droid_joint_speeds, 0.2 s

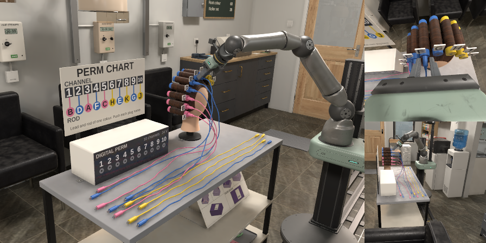R joints 56 34 30 65 -59 67 -108, 502 -525 1137, 0 -71 -71, -100 0 0, 22. Torso joints 438. Base. Camera 1755 364 1429, -74 -59 -32, -63 77 4

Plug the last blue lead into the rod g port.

[-0.02, -0.09, 0.02, 0.03, 0.05, 0.06, 0.00, 0.80, 0.000, 0.000, 0.000, 0.00]
